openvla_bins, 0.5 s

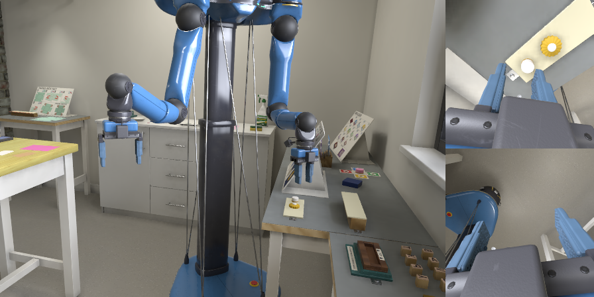R -309 37 1043, -4 97 22, -91 6 -42, 94. L 311 120 1324, 0 99 16, -92 7 -39, 38. Base. Camera 1318, 4 -97 -22

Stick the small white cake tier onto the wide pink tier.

128 128 128 128 128 128 255 113 152 136 139 126 134 104 128 128 128
